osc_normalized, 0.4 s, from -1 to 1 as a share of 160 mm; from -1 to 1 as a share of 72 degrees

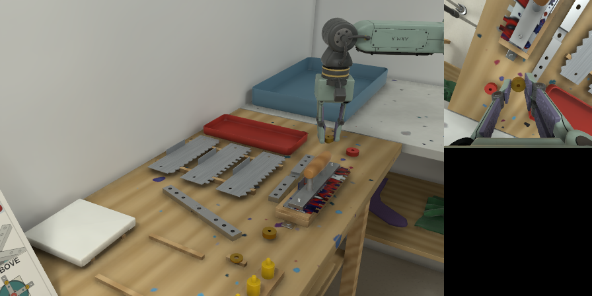R 646 -55 899, 0 0 -100, 73 69 0, 25. Base. Camera 67 890 1366, 65 -63 -43, -70 -71 0

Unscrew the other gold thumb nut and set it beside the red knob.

[0.143, -0.168, -0.116, 0.000, 0.000, -0.617, 0.99, 0.000, 0.000, 0.000]
